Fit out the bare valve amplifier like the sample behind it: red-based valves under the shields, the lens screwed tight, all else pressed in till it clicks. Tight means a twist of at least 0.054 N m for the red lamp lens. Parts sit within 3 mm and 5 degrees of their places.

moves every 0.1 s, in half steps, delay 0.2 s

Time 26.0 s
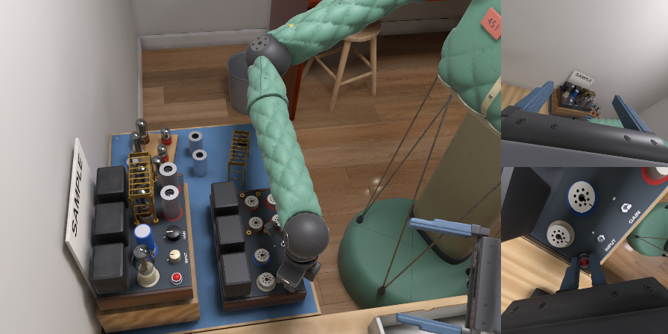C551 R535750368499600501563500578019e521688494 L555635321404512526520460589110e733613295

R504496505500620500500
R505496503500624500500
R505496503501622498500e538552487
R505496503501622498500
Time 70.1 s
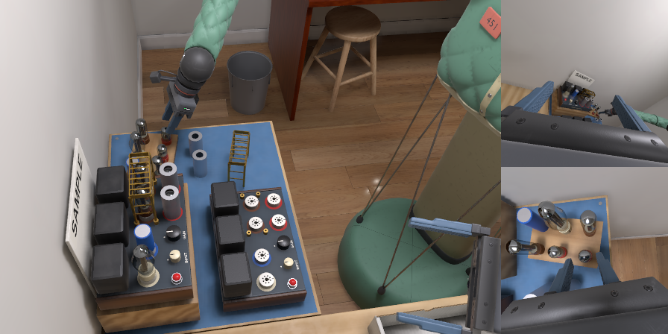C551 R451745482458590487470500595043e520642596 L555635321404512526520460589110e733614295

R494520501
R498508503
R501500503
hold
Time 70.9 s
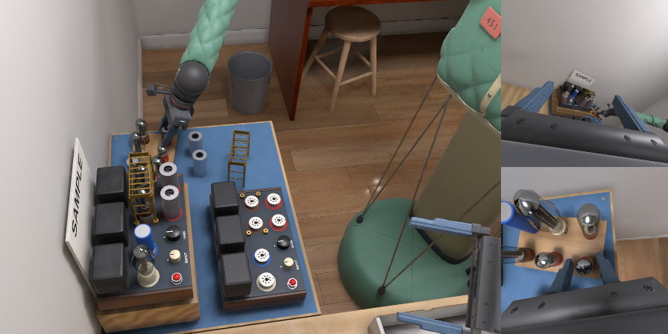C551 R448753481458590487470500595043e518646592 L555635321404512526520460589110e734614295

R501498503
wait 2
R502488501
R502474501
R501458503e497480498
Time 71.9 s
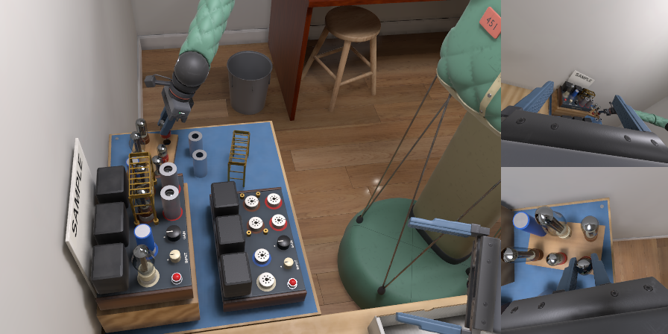C551 R448744481458590487470500595026e518642594 L555635321404512526520460589110e734614295

R570408451499504497500e490470483
R590436436498506496500e480476465
R600462428496506492500
R606482422494504491500
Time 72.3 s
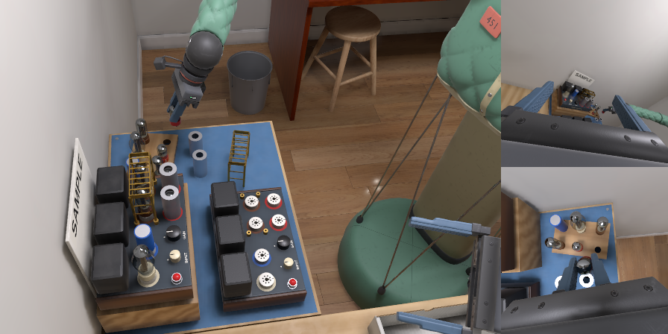C551 R460723472459590487472501596026e519635595 L555635321404512526520460589110e734614295

R607490421490502490500
R609494422490502490500
R608494424492504494500e473514430
R605492424497506498500e468506415
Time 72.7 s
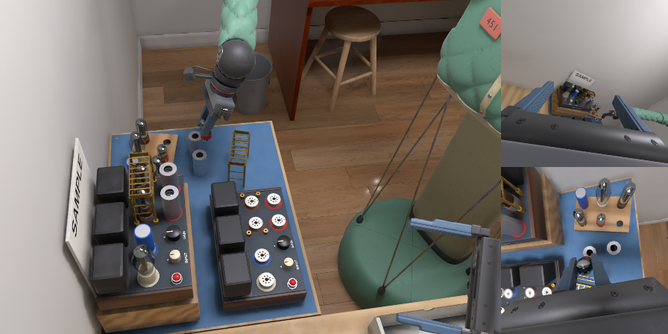C551 R482720455464592483475508596026e515635588 L555635321404512526520460589110e733614295

R604494426502506501500
R604498426507508507500
R602506429512508511500
R593520435512508511500
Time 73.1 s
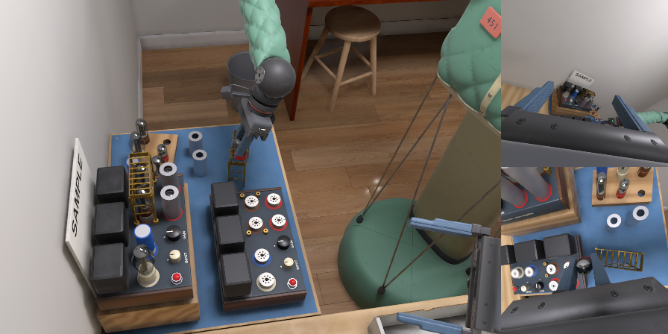C551 R504719439463592484479509597026e509636572 L555635321404512526520460589110e733614295

R579534445507506507500
R553546466502504504500e493532418
R525546488
R509532501
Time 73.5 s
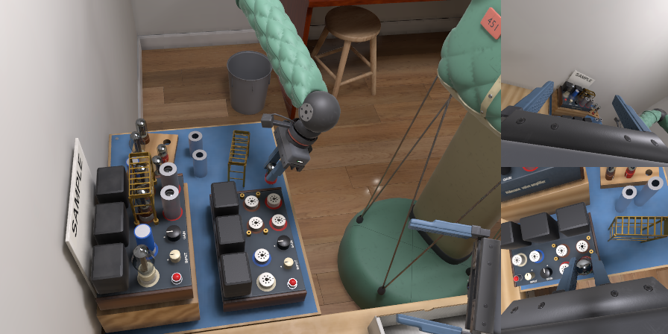C551 R522725425457590493484500599026e504641546 L555635320404512526520459589110e733614295

R502514504
hold
hold
hold
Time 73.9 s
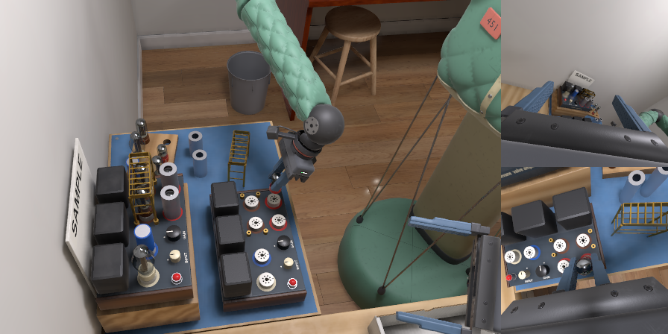C551 R524731425456590493484501599026e504645542 L555635321404512526520460589110e733613295

R502498501
hold
hold
hold
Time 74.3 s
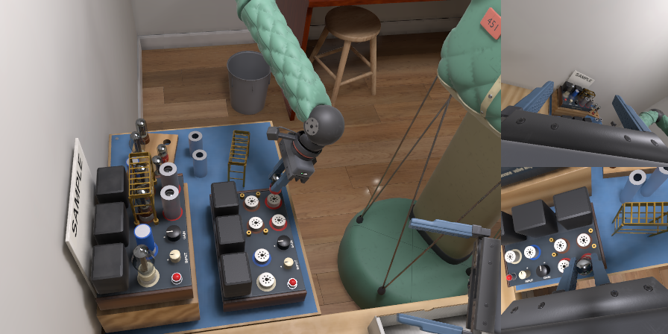C551 R524731424457590493484501599026e504645541 L555635321404512526520460589110e733614295

hold
R501510503
R501522503
R501528503
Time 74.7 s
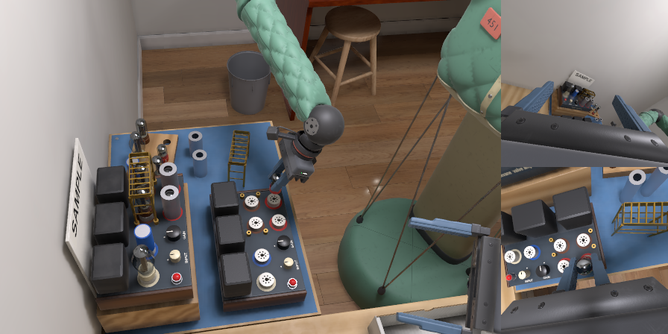C551 R524731424457590493484501599026e504645541 L555635321404512526520460589110e733613295

R501524503
R502518504
R502510504
R501506503
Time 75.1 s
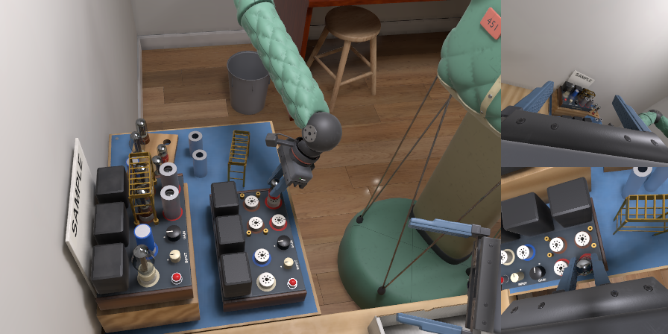C551 R524737424457590493484501599026e504649541 L555635321404512526520460589110e733614295

R501504503503502499500
R501502503
R501500503500500500500
hold
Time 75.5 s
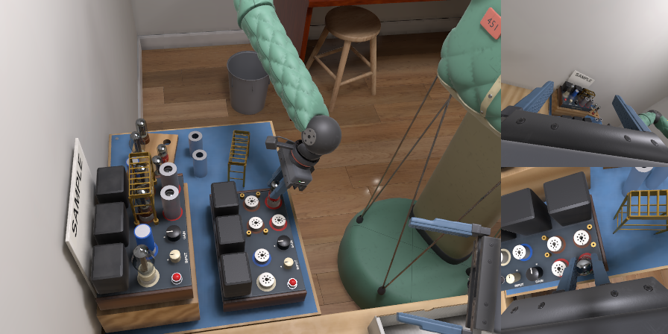C551 R524739425457590494485499599026e504650540 L555635321404512526520460589110e733614295

hold
hold
R501498503
hold
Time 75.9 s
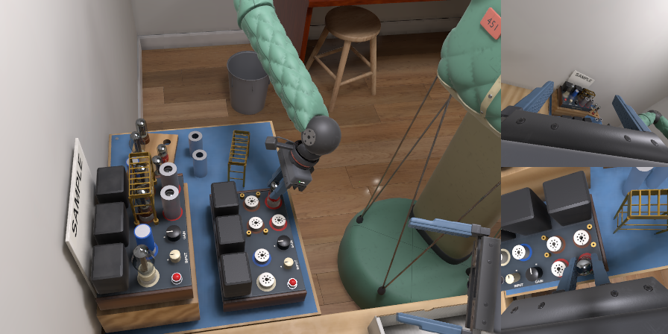C551 R524739425457590493485500599026e504650540 L555635321404512526520460589110e733613295

R501504503
R501510503
R499514502
R498514503
R496518502
R496524502
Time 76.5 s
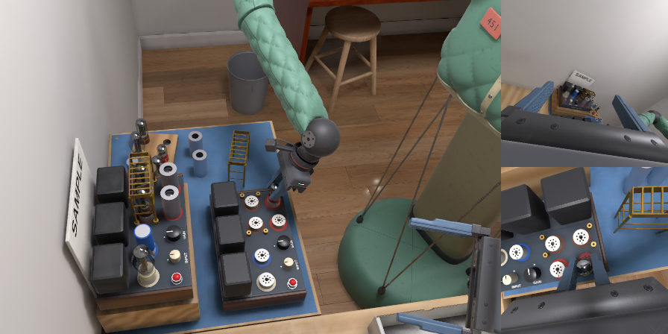C551 R524741425457590494485500599026e505651540 L555635321404512526520460589110e733613295

R496524502
hold
R498514503
R498506503
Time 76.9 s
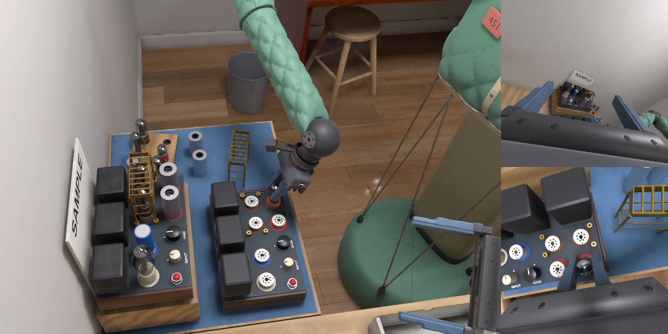C551 R524741424457590493485500599026e505651540 L556635321404511526520460589110e733613295

R499500504
R501494503
hold
hold
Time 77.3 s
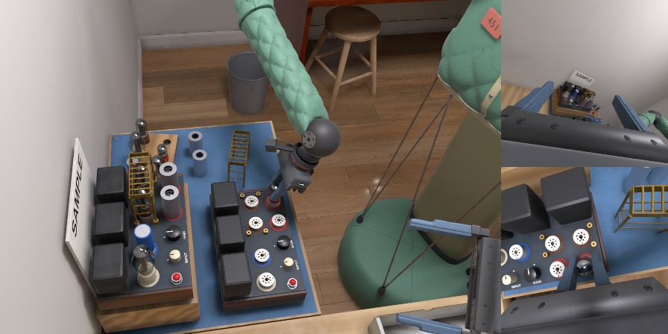C551 R524741424457590493485500599026e505651540 L555635321404512526520459589110e733614295

R502496504
hold
hold
hold
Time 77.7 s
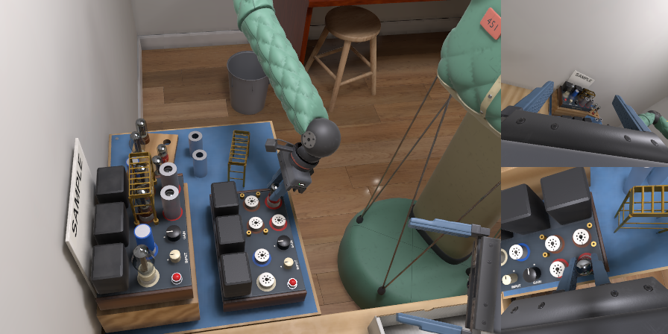C551 R524741424457590493485500599026e505651540 L555635321404512526520460589110e733613295

R501496503
hold
hold
hold
R501498503500500500515
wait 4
